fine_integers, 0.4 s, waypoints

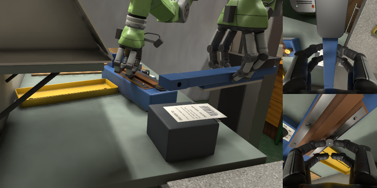R 568 71 76, 12 -12 -99, 71 71 0, 16, tips 19 -16 130, 18 16 130, -18 10 128, -18 -10 128. L 483 396 160, 0 0 -100, 1 100 0, 29, tips 18 22 146, 18 -23 146, -18 -23 146, -18 22 146. Base. Camera 926 731 292, -50 -79 -35, -85 52 5
56751,7109,7610,11382,27579,-919,1583,1882,-1613,12965,1842,1570,13042,-1842,1003,12842,-1842,-1032,12842,48254,39589,15999,117,31402,-27,2886,1825,2233,14583,1842,-2253,14558,-1842,-2263,14561,-1842,2224,14584,0,0,0

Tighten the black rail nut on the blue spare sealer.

55274,6412,7409,22618,19986,-1957,131,1882,-1395,12906,1842,1089,12852,-1842,978,12799,-1842,-1018,12800,48279,39575,16102,117,31402,-18,1424,1817,-1078,12880,1942,2347,11755,-1742,2336,11758,-1742,-2366,11685,4,-3,1
